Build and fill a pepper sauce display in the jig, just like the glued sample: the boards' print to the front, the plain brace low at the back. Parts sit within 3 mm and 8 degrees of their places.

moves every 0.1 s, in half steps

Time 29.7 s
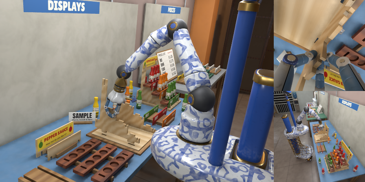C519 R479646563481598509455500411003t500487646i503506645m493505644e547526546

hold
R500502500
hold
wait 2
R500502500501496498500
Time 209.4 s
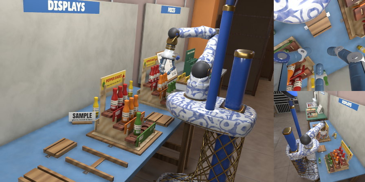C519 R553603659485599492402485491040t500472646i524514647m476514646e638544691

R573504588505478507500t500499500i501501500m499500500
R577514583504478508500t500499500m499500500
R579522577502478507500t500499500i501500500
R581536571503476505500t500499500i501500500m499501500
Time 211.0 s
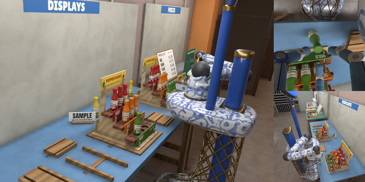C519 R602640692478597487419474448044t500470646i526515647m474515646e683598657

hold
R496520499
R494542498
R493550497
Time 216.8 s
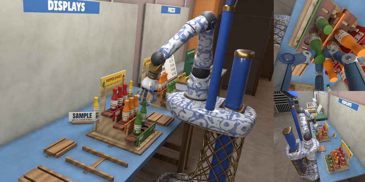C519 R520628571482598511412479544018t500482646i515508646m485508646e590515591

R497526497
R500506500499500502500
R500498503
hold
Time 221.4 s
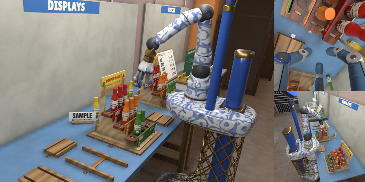C519 R514615615483598506413482545036t500474647i522513647m478513647e592507617

R472500614i501500500e473506496
R468506613501500498500t500498500i502501500m499501500e456512485
R463510612501500498500t500499500i501500500m499500500e441516483
R459514608t500498500i502501500m498501500e429522486
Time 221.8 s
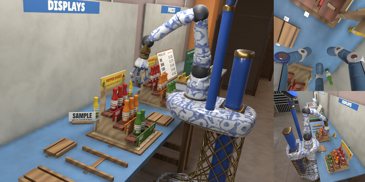C519 R508616638484599506412483545039t500473647i524514647m477514647e583509616

R457520607503500500500t500499500i501500500m499500500e418526496
R457524604t500498500i501501500m498501500
R457526604t500499500m499500500
R459528605500500500500t500499500i501501500m499501500e406548514
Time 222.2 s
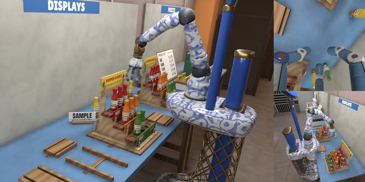C519 R500621660485599507412484545042t500471647i525514647m475514647e566515617

R459528605e403558512
R459526605t500499500e407564520
R461526605502500501500e412568529
R463526606e417574539
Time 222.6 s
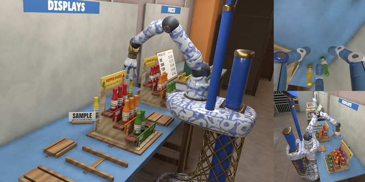C519 R492626682487599506412485545043t500470647i525515647m475515647e546528621

R463528606502500501500e424580546
R464528608e433582557
R464528608503500500500e443584567
R466528606e454582579
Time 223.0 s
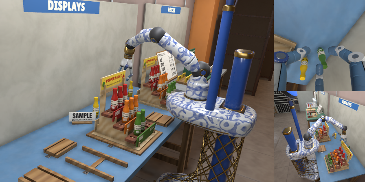C519 R484632704488599506412486545043t500470647i525515647m475515647e531545633

R466528606e465584585
R469526599502502501500e478578588
R472526585e489576581
R481522562e488574552
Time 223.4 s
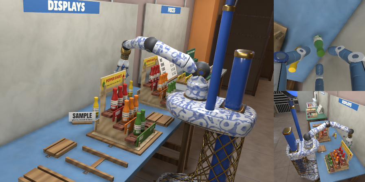C519 R478638725489599507412487546043t500470647i525515647m475515647e526562651

R488520534500500503500e487568523
R491514511e489544504
hold
hold
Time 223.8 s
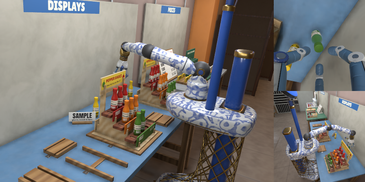C519 R477641729488599506412486546043t500470647i525515647m475515647e524572655

R498498499
hold
R500512497
R499532494
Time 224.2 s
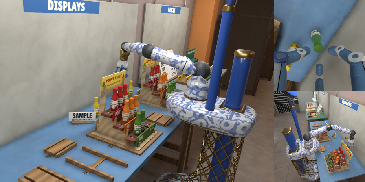C519 R477641729488599507412486546043t500470647i525515647m475515647e524572654

R498542493
R497542497
R499530502
hold
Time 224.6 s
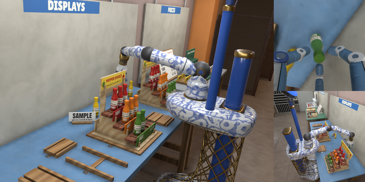C519 R476650729488599507412486546043t500470647i525515647m475515647e523576654

hold
Rt500501500i498499500m502498500
Rt500507500i493496500m507496500
Rt500512500i489493500m512493500
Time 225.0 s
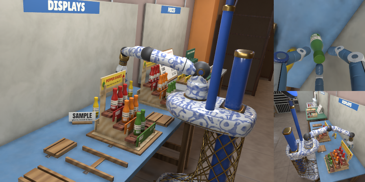C519 R476650729488599507412486546039t500472647i524514647m477513647e523576654

Rt500512500i489493499m511494499
Ri494497499m506496499
Rt500503500m502499499
Rt500504498i494496497m507496497
Rt500509495i487492493m513492493
Rt500513493i482489490m518489489
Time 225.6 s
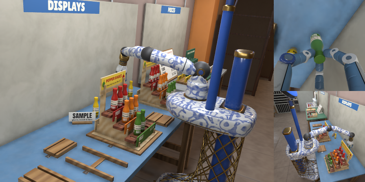C519 R476650729488599507412486546019t500482647i515509647m485509647e523576654

Rm517490490
Ri484491491
hold
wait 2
Re497514495
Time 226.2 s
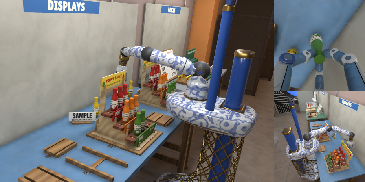C519 R476650729488599507412486546018t500482646i515508646m486508647e523576654

Re495524491
R500496497e493524492
R501484498e497510495
R503472493e497494487
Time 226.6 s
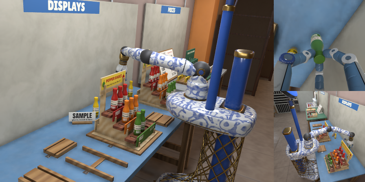C519 R476648728488599507412486546018t500482646i515508646m486508647e522580653

R512468479
R521466458
R533460437
R541456420
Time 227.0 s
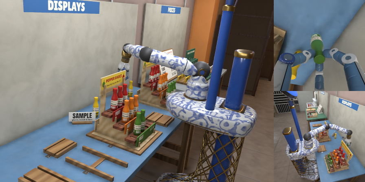C519 R481641718487599507412485546018t500482646i515508646m486508647e521574642

R547456410
R550458407501500498500
R548458405e516464395
R548458405e524466401
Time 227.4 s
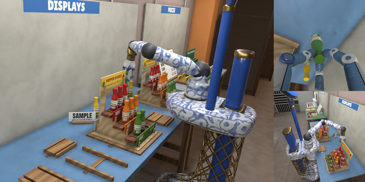C519 R491632699486599508412484546018t500482646i515508646m486508647e523565619

R548460405e531466404
R550462404e538470405
R548462402e544474404
R546462401e550476407
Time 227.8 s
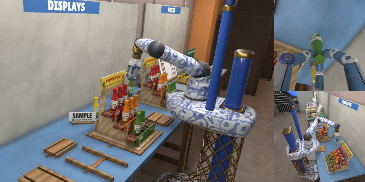C519 R501624679486599508412484546018t500482646i515508646m486508647e531559599

R546464401e556480409
R546466401e563486412
R546468401e570490413
R545470400e575496417
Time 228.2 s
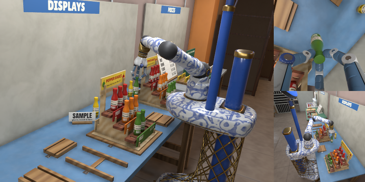C519 R510618659486599508412484546018t500482646i515508646m486508647e544556579

R543472399e579504418
R543474399t500513494i485490491m516490491e584512421
R542478397e589516428
R540480396e594520435
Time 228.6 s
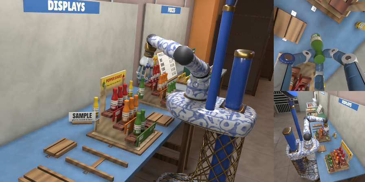C519 R519613638487599508412485546018t500482646i515508646m486508647e562558563

R537482394498500496500e597524440
R534486394e596530449
R530492403e578546458
R516496439497498497500e540536476
